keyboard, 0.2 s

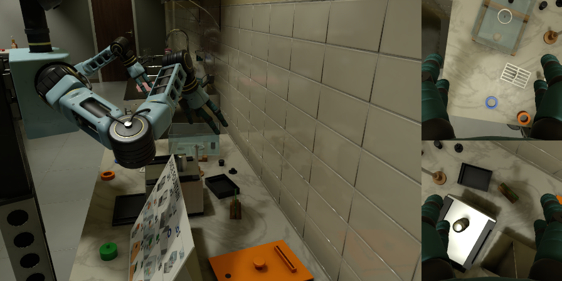R -17 332 976, 35 89 30, 65 0 -76, 112, tips 19 -66 131, 19 66 131, -19 66 131, -19 -66 131. L -288 332 1443, 44 88 16, 34 0 -94, 112, tips 19 66 131, 19 -66 131, -19 -66 131, -19 66 131. Base. Camera 1423, 0 38 93, 100 1 0

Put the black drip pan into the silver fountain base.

R> d1 f1 L> d2 B 30 -5 0.7
